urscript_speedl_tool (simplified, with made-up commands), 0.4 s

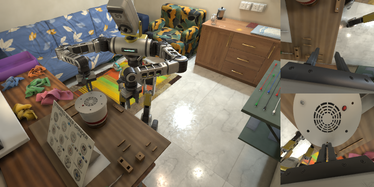R -358 690 827, 0 100 0, -91 0 -41, 7. L -67 683 678, 0 100 0, 75 0 66, 51. Base. Camera 927, -2 67 75, 100 3 0

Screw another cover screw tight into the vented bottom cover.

right: speedl(in_tool([0.000, 0.001, 0.022, 0.00, 0.00, 0.00]), a=5)
right: rq_move(254)
left: speedl(in_tool([0.000, 0.000, 0.000, 0.00, 0.00, 0.00]), a=5)
left: rq_move(137)
set_base([0.000, 0.000, 0.000])
